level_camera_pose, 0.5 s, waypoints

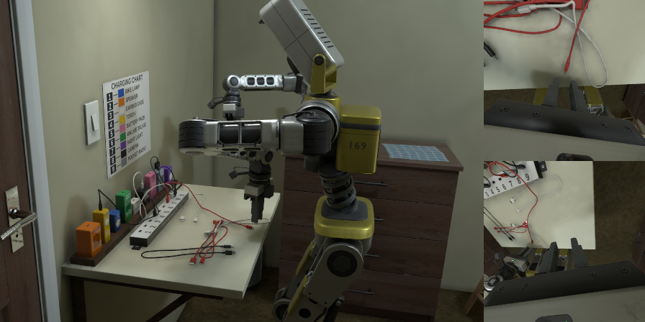R -24 459 1791, 3 93 -36, 19 34 92, 26. L 65 624 1445, -2 100 1, 46 0 89, 21. Base. Camera 672, 1 29 96, 100 -3 0
R494615698503593464519534592026 L516656611498600501546500589021 B500500500

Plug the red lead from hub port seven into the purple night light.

L516658612498600501546500589016
